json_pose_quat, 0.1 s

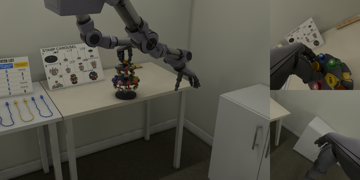R 604 17 991, 0 0 -100, 100 0 0, 96, tips 15 -12 123, 26 105 124, 5 106 125, -16 106 122, -40 102 103. L 450 434 1044, 2 -1 -100, 32 -95 1, 37, tips 15 -21 124, 23 -73 126, 5 -73 126, -11 -40 66, -27 -38 60. Base. Camera -342 -1100 1608, 45 80 -41, 87 -49 1
{"right": {"position": [0.604, 0.017, 0.991], "rotation": [0.000, 0.707, 0.707, 0.000], "gripper": 0.096, "thumb": [0.015, -0.012, 0.123], "index": [0.026, 0.105, 0.124], "middle": [0.005, 0.106, 0.125], "ring": [-0.016, 0.106, 0.122], "little": [-0.040, 0.102, 0.103]}, "left": {"position": [0.450, 0.434, 1.044], "rotation": [0.004, 0.987, 0.163, 0.007], "gripper": 0.037, "thumb": [0.015, -0.021, 0.124], "index": [0.023, -0.073, 0.126], "middle": [0.005, -0.073, 0.126], "ring": [-0.011, -0.040, 0.066], "little": [-0.027, -0.038, 0.060]}, "base": [0.000, 0.000, 0.000]}

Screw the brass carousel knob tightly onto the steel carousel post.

{"left": {"position": [0.450, 0.434, 1.045], "rotation": [0.001, 0.931, 0.366, 0.002], "middle": [0.005, -0.074, 0.126], "ring": [-0.011, -0.040, 0.065], "little": [-0.027, -0.037, 0.060]}}
